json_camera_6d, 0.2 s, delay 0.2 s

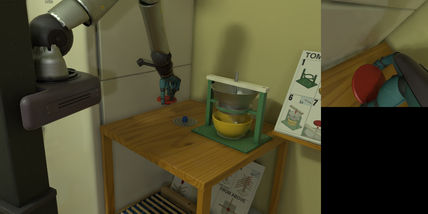R 28 -39 1322, -1 94 34, 37 -31 87, 85, tips 15 -1 125, 23 99 126, 6 98 125, -10 42 56, -22 42 51. Base. Camera 483, 1 -94 -33
{"arm": {"position": [0.028, -0.039, 1.322], "rotation": [-0.929, -0.133, 0.344, 0.369, -0.314, 0.875], "gripper": 0.085, "thumb": [0.015, -0.001, 0.125], "index": [0.023, 0.099, 0.126], "middle": [0.006, 0.098, 0.125], "ring": [-0.010, 0.042, 0.056], "little": [-0.022, 0.042, 0.051]}, "base": [0.000, 0.000, 0.000]}

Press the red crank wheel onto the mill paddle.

{"arm": {"position": [0.082, -0.110, 1.263], "rotation": [-0.921, -0.131, 0.366, 0.389, -0.310, 0.868], "gripper": 0.070, "thumb": [0.015, 0.011, 0.126], "index": [0.023, 0.096, 0.127], "middle": [0.006, 0.088, 0.125], "ring": [-0.010, 0.043, 0.056], "little": [-0.022, 0.042, 0.050]}, "base": [0.000, 0.000, 0.000]}
